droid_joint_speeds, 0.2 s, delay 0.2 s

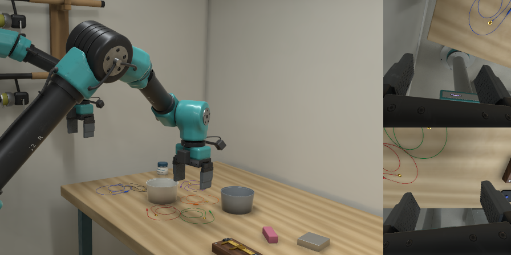R joints -7 34 95 -24 56 21, 650 -266 144, 0 0 -100, 0 -100 0, 94. L joints -8 28 94 -22 63 19, 629 278 206, 0 0 -100, 0 -100 0, 94. Camera -269 -1138 521, 71 68 -17, 69 -72 3

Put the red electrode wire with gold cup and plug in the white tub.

[-0.04, 0.05, 0.03, -0.02, -0.18, -0.14, 0.37, 0.00, 0.00, 0.00, 0.00, 0.00, 0.00, 0.00]
